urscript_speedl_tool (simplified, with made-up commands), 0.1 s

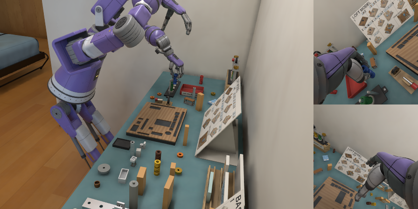R 99 248 1188, 0 100 0, 96 0 -27, 96, tips 15 -12 123, 21 106 124, 4 106 125, -13 107 122. L 148 594 1488, 0 100 0, -91 0 42, 14, tips 14 -34 123, 24 -63 125, 5 -63 125, -10 -43 56. Base. Camera 1552, 3 47 88, 100 -6 0

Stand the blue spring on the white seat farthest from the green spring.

right: speedl(in_tool([0.000, 0.000, 0.000, 0.00, 0.00, 0.00]), a=5)
right: rq_move(0)
right: set_thumb([0.000, 0.000, 0.000])
right: set_index([0.000, 0.000, 0.000])
right: set_middle([0.000, 0.000, 0.000])
right: set_ring([0.000, 0.000, 0.000])
left: speedl(in_tool([-0.254, 0.074, -0.014, 0.02, 0.03, -0.18]), a=5)
left: rq_move(255)
left: set_thumb([0.000, 0.000, 0.000])
left: set_index([0.000, 0.000, 0.000])
left: set_middle([0.000, 0.000, 0.000])
left: set_ring([0.000, 0.000, 0.000])
set_base([0.000, 0.000, 0.00])
